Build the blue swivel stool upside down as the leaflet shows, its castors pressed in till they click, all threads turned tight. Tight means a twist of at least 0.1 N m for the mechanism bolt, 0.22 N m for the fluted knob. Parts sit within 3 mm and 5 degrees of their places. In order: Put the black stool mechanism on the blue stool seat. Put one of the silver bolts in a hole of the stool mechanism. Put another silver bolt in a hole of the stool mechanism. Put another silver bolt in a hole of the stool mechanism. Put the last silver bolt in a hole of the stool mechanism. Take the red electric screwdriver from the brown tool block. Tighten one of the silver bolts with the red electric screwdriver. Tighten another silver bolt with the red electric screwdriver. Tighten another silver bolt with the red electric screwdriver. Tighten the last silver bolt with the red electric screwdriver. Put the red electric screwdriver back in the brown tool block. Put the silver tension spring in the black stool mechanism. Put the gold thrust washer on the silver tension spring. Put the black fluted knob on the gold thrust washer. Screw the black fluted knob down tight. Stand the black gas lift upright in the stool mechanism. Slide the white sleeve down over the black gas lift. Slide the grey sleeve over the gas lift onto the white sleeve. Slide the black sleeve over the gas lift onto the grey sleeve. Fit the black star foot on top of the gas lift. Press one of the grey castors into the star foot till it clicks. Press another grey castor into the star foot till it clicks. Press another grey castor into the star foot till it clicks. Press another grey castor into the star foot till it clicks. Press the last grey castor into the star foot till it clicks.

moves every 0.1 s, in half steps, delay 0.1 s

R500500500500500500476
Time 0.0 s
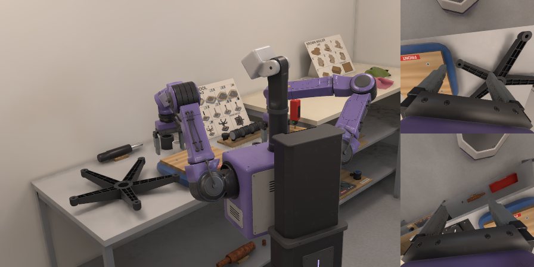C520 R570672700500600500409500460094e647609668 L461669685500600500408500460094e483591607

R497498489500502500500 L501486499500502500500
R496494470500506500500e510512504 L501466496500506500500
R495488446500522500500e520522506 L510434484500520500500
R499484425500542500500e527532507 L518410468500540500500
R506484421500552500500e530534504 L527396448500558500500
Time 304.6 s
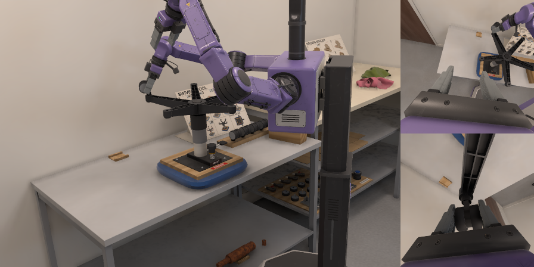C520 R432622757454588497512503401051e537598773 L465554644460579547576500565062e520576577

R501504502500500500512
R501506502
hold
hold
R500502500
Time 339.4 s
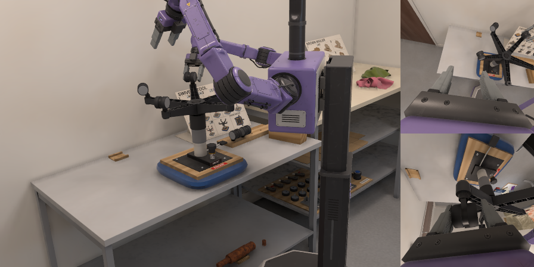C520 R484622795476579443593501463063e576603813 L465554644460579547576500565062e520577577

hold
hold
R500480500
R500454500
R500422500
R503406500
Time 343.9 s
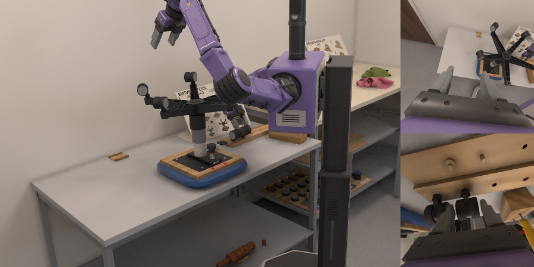C520 R548703828537582457576500565059e591617816 L465554644460579547576500565062e520577577

R505520494
hold
hold
hold
R501500502500500500460
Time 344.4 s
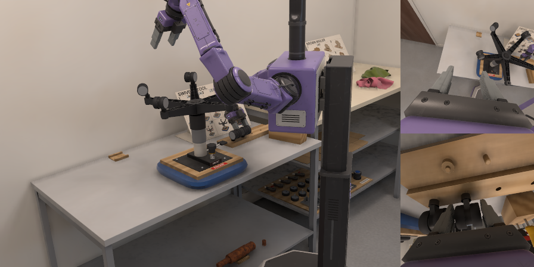C520 R549707827537582457576500565059e591619816 L465554644460579547576500565062e520577577

R501500502500500500460
R500500500500500500460
R501500502500500500490
R501500502500500500490
R501500502500500500490
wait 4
R502480499
R502458499
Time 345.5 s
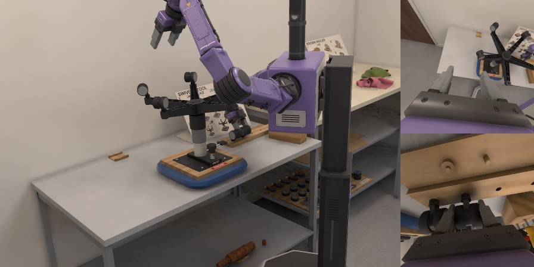C520 R549707827537582457576500565051e591619816 L465554643460579547576500565062e520577577

R503426498
R508404494500502500500
R511384489500504500500
R516372485499506498500
R517368479499508498500
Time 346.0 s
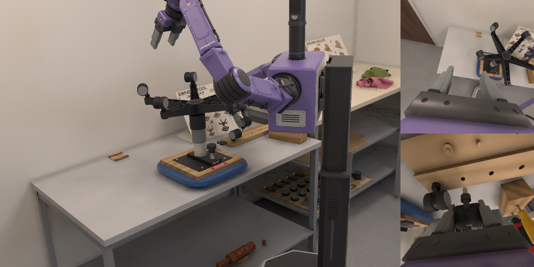C520 R550692827536583457576500564051e599611818 L465554644460579547576500565062e520577577

R518366471499510498500
R516368462499512498500
R516370455499512498500
R511374446499514498500
R509376437499514498500
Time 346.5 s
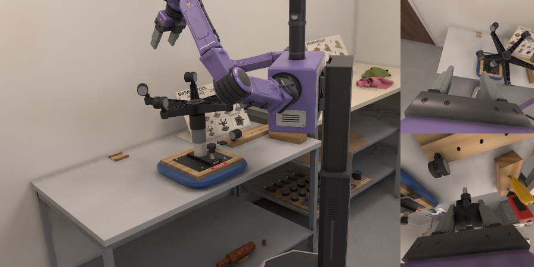C520 R553667822533583455580500559051e613603819 L465554644460579547576500565062e520577577

R505380428499514498500
R502386420498514497500
R497392414498514497500
R492396408496514498500
R487402401497514500500
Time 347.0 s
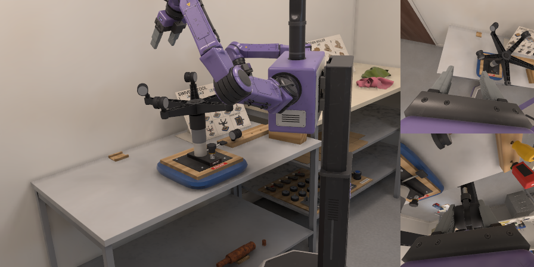C520 R554640806529583452587499550051e621600817 L466554644460579547576500565062e520577577

R485406395497514500500
R481414391498514497500
R479418387498516497500
R474424384498516497500
R472428382496516498500e448488508
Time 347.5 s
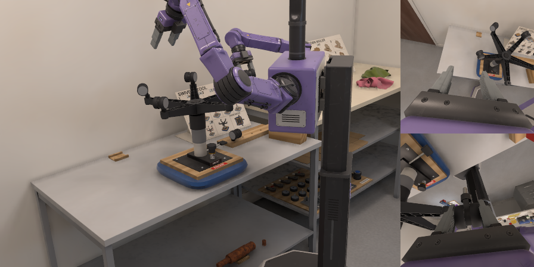C520 R551620784524582449591498541051e619598818 L466554644460579547576500565062e520577577

R467434379496514498500e438488508
R466440377496514498500e425488505
R463446374496514498500e418486502
R462452373496514498500
R460456369494516499500
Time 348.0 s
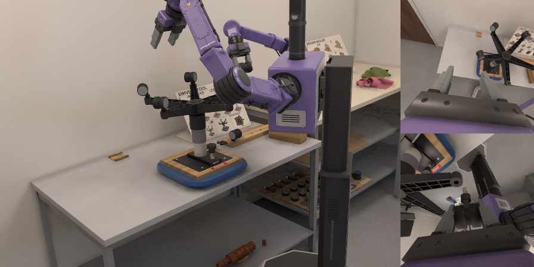C520 R545607759520582446595497531051e605594819 L465554644460579547576500565062e520577577

R457462369494516499500
R456468367494516499500
R454476369496514498500
R453484367496514498500e388486460
R450492367496514498500
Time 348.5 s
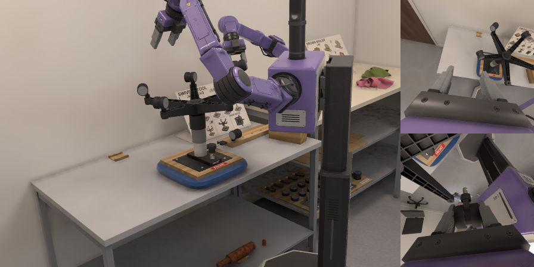C520 R537600735515581443598497521051e584590815 L465554644460579547576500565062e520576577

R450504367494514499500
R451518371494512499500
R454542381494510499500
R459560395
R470568425497504500500
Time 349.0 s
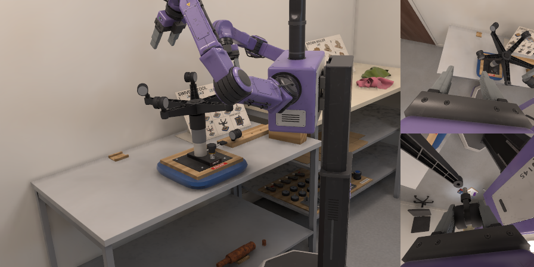C520 R526602705511580441599496512051e562588804 L465554643460579547576500565062e520576577

R483564455
R493544481
hold
R499506498
hold
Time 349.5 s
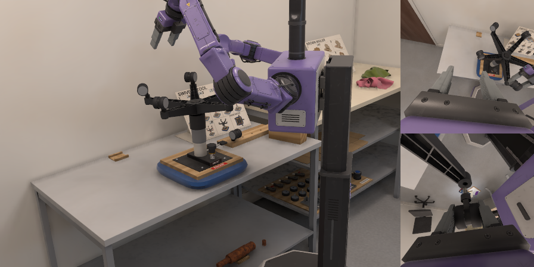C520 R522613695510579440599496510051e556592800 L465554644460579547576500565062e520576577

hold
hold
hold
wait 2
R504500502498502501500
R506504505494502502500
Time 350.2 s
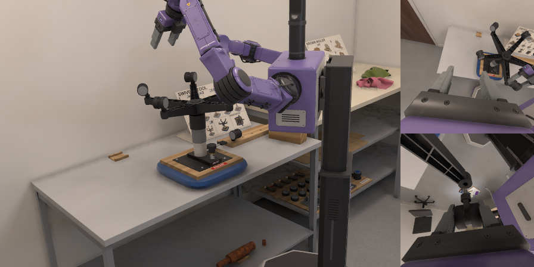C520 R522613695510579440599496510051e556592799 L465554644460579547576500565062e520576577

R506508505
R504514505
R501518502
R500520500
R502520499
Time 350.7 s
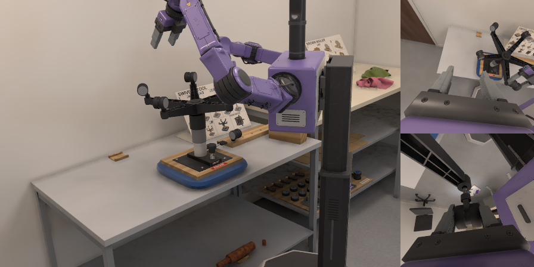C520 R523615696508577437600497509051e557594801 L466554644460579547576500565062e520576577

R503518500
R503512500
hold
hold
R500500500
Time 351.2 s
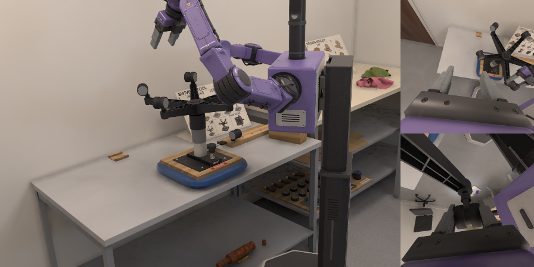C520 R523619696508578437600497509051e558595802 L465554644460579547576500565062e520576577

hold
R502500499
R506506498502500503500
R511514494504500505500
R517520492505500506500
R518522491503500508500
R518522491505500509500
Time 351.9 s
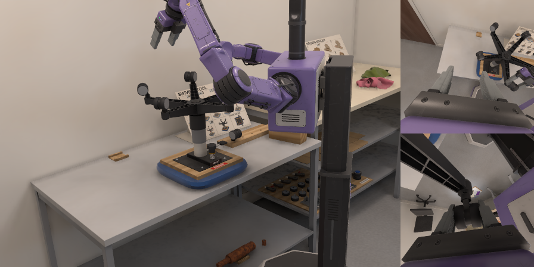C520 R524621695507579439600499509051e558595802 L465554644460579547576500565062e520576577

R518522491505500509500
R515524491505500506500
R513524490504500505500
R508518494
hold
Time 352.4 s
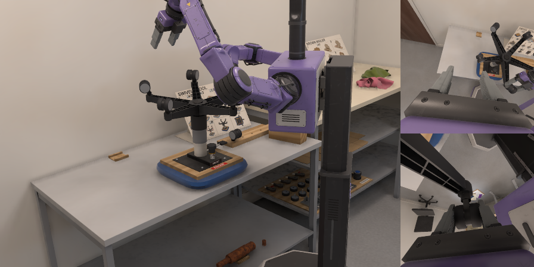C520 R527625693502581442599504509051e558595802 L466554643460579547576500565062e520576577

R502508499
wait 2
R502516496500500500500
R504524492501500502500
R504532489e491516492
R506536488504500502500e491516495
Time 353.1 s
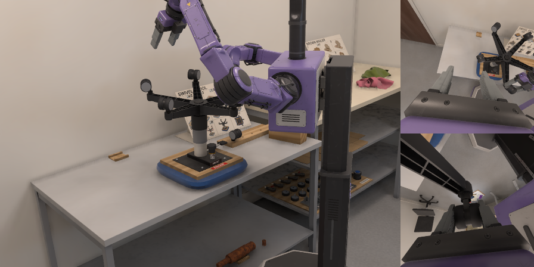C520 R528626693501581442599505509051e558595802 L466554644460579547576500565062e520576577

R506534488
hold
R500518497502500499500
R496502505500500497500
R491488512496500495500
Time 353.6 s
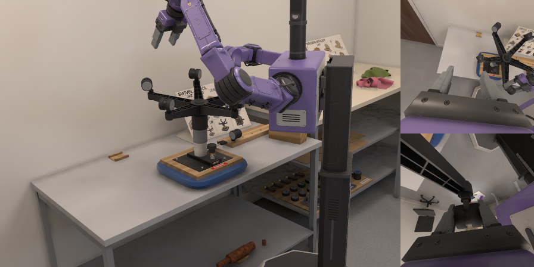C520 R529627692500582443599507509051e557596801 L466554644460578547576500565062e520577577

R491478515495500494500
R489472516494500495500
R489468516494500495500
R493476511
R496484505
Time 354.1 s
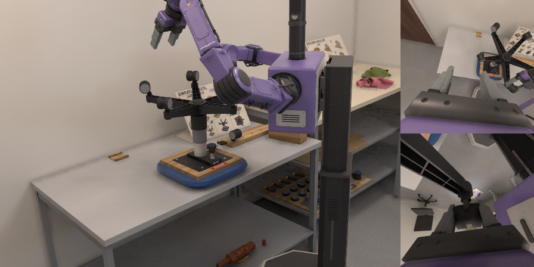C520 R527623695504579439600502509051e559597803 L465554643460579547576500565062e520577577

hold
hold
hold
hold
R503500498
R503506498502500503512
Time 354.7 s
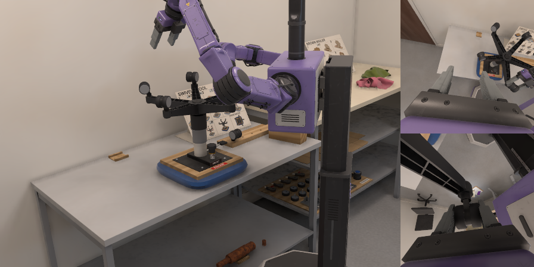C520 R526622696505578438600501509051e559597803 L465554644460579547576500565062e520576577

hold
hold
hold
hold
hold
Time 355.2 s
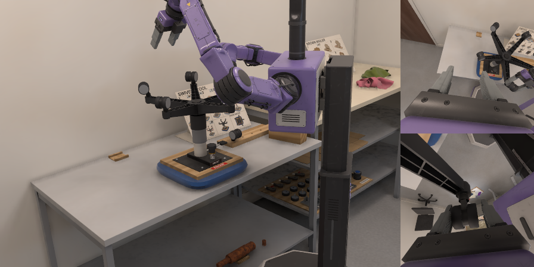C520 R526622695504579439600502509063e559596803 L465554643460579547576500565062e520576577

R500478500
R500454500
R501424502
R501406507
R502408529500498500500
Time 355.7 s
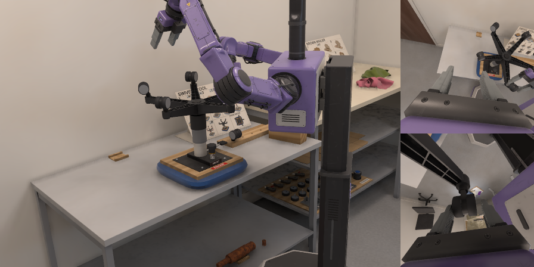C520 R526614695504579439600502508063e559594803 L465554643460579547576500565062e520576577

R502422559
R503450596501494502500
R504474623504492502497
R504496639507488502500
R504512643507486502500
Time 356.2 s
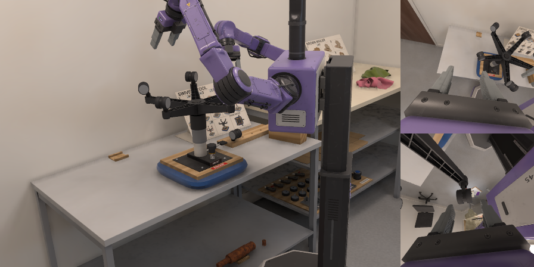C520 R526601709504579439599503511060e567588808 L465554643460578547576500565062e520576577

R504524643508484501500
R505532640510482503500e578520533
R505540640510482503500
R505546638510482503500
R505552638508482501500
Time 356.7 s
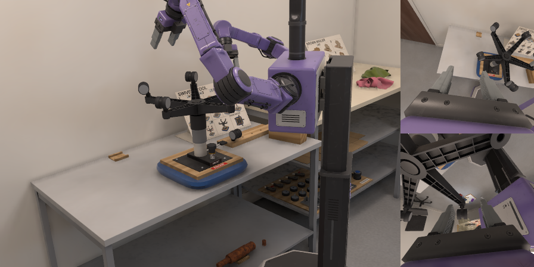C520 R527606742509583445597505524060e585592816 L465554643460579547576500565062e520577577

R506556635508482501500
R504562633508482501500
R505568630510482503500
R505574628510482503500
R505578625508482501500
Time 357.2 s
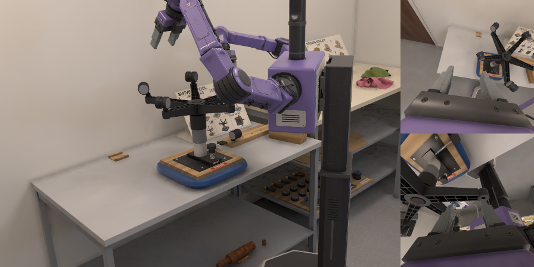C520 R528617767514585450594505535060e597594819 L465554643460579547576500565062e520577577

R505584620508482501500
R505590618508482501500
R504596613508482501500
R505602608508482501500
R504608600508482501500
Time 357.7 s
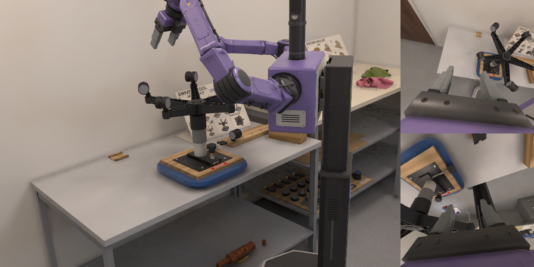C520 R529636794520588456588504548060e602596819 L465554644460579547576500565062e520577577

R505614595508482501500
R504620588507482499500
R504624580507482499500e476530498 Le502500499
R504630568507482499500
R504636558508482501500
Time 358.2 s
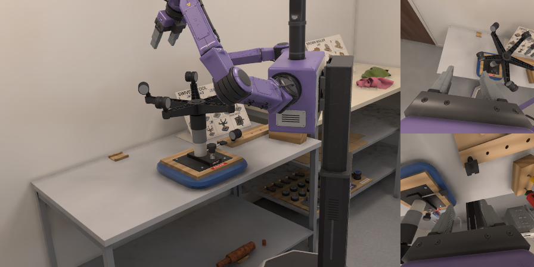C520 R529657812524589462582502558060e599600819 L465554644460579547576500565062e520577577

R504640545506486501500
R503636533506490501500
R503618520
R503592510503496500500
R502558503
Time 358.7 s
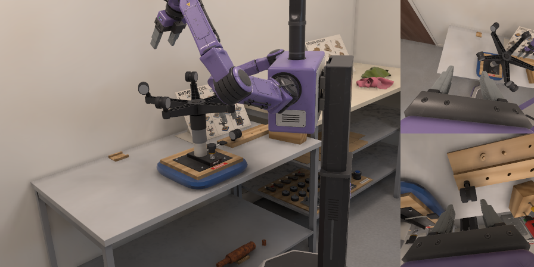C520 R530687821527590467576500565060e591608818 L465554644460579547576500565062e520576577

R501528502
hold
hold
hold
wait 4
R505518494
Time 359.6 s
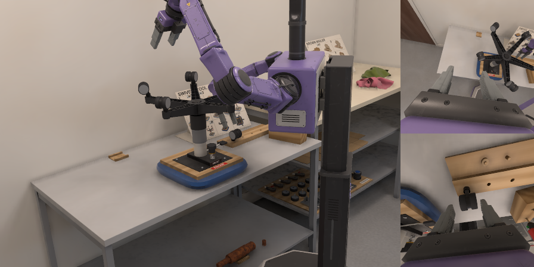C520 R530692821528591468575500566060e589610817 L465554644460579547576500565062e520576577

R510536490
R517558482501500502500
R520566480
R520566480
R518556484
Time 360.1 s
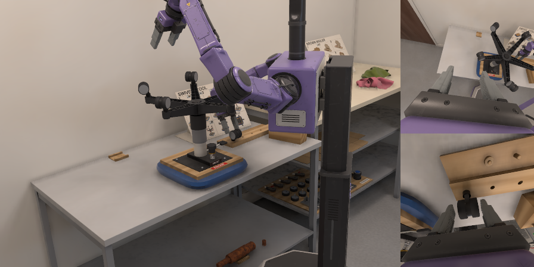C520 R533701818527591469575500566060e590613817 L465554644460579547576500565062e520576577

R511538489
R506520495
hold
hold
hold
R500500500500500500460
